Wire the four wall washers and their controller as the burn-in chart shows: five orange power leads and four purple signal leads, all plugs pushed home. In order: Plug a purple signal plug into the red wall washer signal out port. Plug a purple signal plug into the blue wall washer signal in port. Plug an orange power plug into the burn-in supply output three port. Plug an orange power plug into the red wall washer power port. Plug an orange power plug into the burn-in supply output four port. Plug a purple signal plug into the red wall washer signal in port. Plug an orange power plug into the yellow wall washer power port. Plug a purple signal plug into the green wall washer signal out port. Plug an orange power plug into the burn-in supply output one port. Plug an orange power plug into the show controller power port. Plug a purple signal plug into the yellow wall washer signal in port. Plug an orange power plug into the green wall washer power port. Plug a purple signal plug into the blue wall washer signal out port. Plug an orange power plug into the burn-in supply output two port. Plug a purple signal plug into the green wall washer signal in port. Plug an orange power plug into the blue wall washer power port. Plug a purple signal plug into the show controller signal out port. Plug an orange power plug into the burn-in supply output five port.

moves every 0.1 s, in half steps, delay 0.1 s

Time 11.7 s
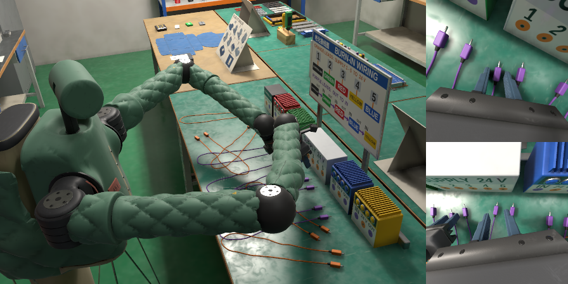C531 R574731579538591519546500411031e522668445 L560752619538591518543500410031e454674699

L500496498
hold
hold
hold
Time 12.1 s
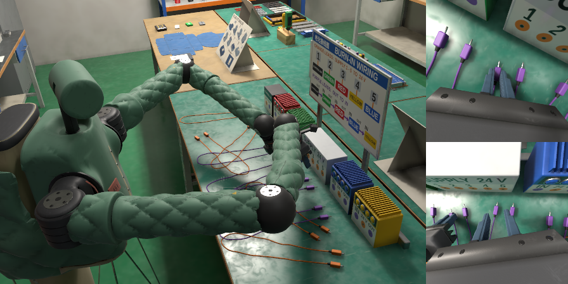C531 R574731579538591519546500411031e522668446 L560752619538591518543500410013e455674699

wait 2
L496472499
L493448504
L488426528500504500500
L487426555500508500500e451484525
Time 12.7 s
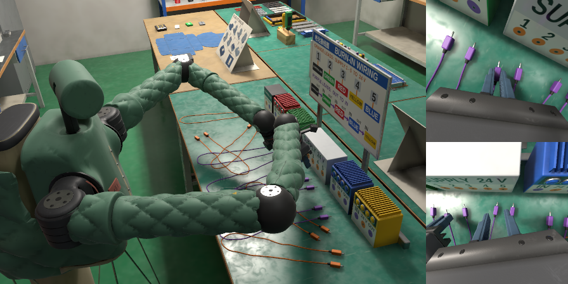C531 R574731579538591519546500411031e522668446 L559744621538591518542500409013e451672700

L486444584500510500500e430492534
L487470598500510500500e428502532
L490490608500510500500e427514531
L492494607500510500500e434514525
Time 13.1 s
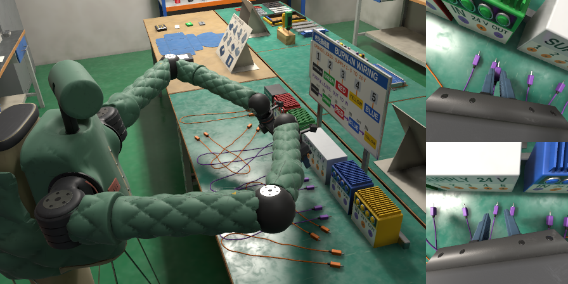C531 R574730579538591519546500411031e522668446 L557737640540591515535500406013e435671708

L490498610500510500500e435516522
L490496608502510500500e444512516
L491496612502510500500
L491496605500510500500
